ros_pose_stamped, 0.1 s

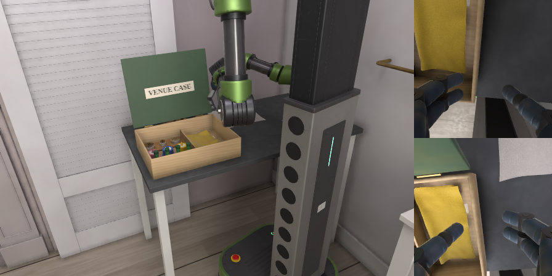R 424 -4 160, 1 1 -100, -23 -97 -1, 50, tips 0 -34 145, 12 33 147, -12 33 147. L 268 33 158, 0 1 -100, -22 -98 -1, 49, tips 0 34 146, 12 -33 147, -12 -33 147. Base. Camera -668 861 715, 72 -51 -46, -60 -80 -4
right_pose: {position: {x: 0.4244, y: -0.0037, z: 0.1604}, orientation: {x: -0.993, y: 0.117, z: -0.002, w: 0.004}}
right_gripper: {position: 0.0499}
right_thumb: {thumb_x: 0.0000, thumb_y: -0.0341, thumb_z: 0.1453}
right_index: {index_x: 0.0115, index_y: 0.0328, index_z: 0.1466}
right_middle: {middle_x: -0.0115, middle_y: 0.0330, middle_z: 0.1469}
left_pose: {position: {x: 0.2683, y: 0.0332, z: 0.1577}, orientation: {x: -0.994, y: 0.109, z: 0.000, w: 0.004}}
left_gripper: {position: 0.0495}
left_thumb: {thumb_x: 0.0000, thumb_y: 0.0337, thumb_z: 0.1455}
left_index: {index_x: 0.0115, index_y: -0.0331, index_z: 0.1466}
left_middle: {middle_x: -0.0115, middle_y: -0.0327, middle_z: 0.1466}
base: {forward: 0.0000, left: 0.0000, turn_left: 0.000}

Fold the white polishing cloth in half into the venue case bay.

right_pose: {position: {x: 0.4246, y: -0.0578, z: 0.1600}, orientation: {x: -0.993, y: 0.117, z: -0.002, w: 0.001}}
right_thumb: {thumb_x: 0.0000, thumb_y: -0.0342, thumb_z: 0.1452}
right_index: {index_x: 0.0115, index_y: 0.0329, index_z: 0.1465}
right_middle: {middle_x: -0.0115, middle_y: 0.0331, middle_z: 0.1468}
left_pose: {position: {x: 0.2689, y: -0.0219, z: 0.1594}, orientation: {x: -0.994, y: 0.108, z: 0.000, w: -0.001}}
left_gripper: {position: 0.0497}
left_thumb: {thumb_x: 0.0000, thumb_y: 0.0339, thumb_z: 0.1455}
left_index: {index_x: 0.0115, index_y: -0.0332, index_z: 0.1465}
left_middle: {middle_x: -0.0115, middle_y: -0.0330, middle_z: 0.1466}
base: {forward: 0.0000, left: -0.0001, turn_left: 0.000}
